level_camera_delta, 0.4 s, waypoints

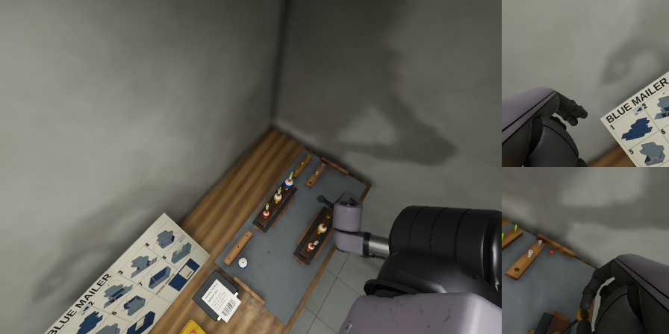R 317 817 292, -8 100 5, 71 2 70, 4, tips 16 32 108, 22 57 109, 5 44 69, -11 41 61, -27 39 55. L -434 591 -174, 0 100 0, 81 0 -58, 96, tips 15 12 123, 26 -105 124, 5 -106 125, -16 -106 122, -40 -102 103. Base. Head -54 60. Camera 987, 0 87 50, 100 0 0

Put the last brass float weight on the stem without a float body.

R505549501517500516497t501502499i500498499m500500500r500500500l500500500 L500500500t500500500i500500500m500500500
